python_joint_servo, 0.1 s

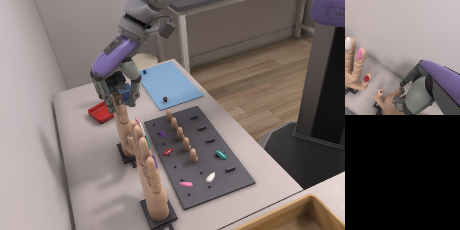R joints 26 93 211 -2 -55 11, 781 -345 967, 6 7 -100, 81 -58 1, 9, tips 15 27 122, 15 68 123, 7 34 83, -8 30 75, -18 31 66. Torso joints 630. Base. Camera 1126 35 1312, -64 -47 -61, -52 85 -11
arm.servo_j([0.460, 1.622, 0.211, -0.031, -0.964, 0.197])
arm.gripper.move(0.009)
arm.move_thumb(0.015, 0.027, 0.122)
arm.move_index(0.015, 0.068, 0.123)
arm.move_middle(0.007, 0.034, 0.083)
arm.move_ring(-0.008, 0.030, 0.075)
arm.move_little(-0.018, 0.031, 0.066)
torso.move(0.630)
base.move(0.000, 0.000, 0.000)

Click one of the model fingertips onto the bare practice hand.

arm.servo_j([0.460, 1.625, 0.211, -0.031, -0.967, 0.197])
arm.gripper.move(0.010)
arm.move_thumb(0.015, 0.026, 0.122)
arm.move_index(0.015, 0.069, 0.123)
arm.move_middle(0.006, 0.036, 0.086)
arm.move_ring(-0.008, 0.031, 0.076)
arm.move_little(-0.018, 0.032, 0.068)
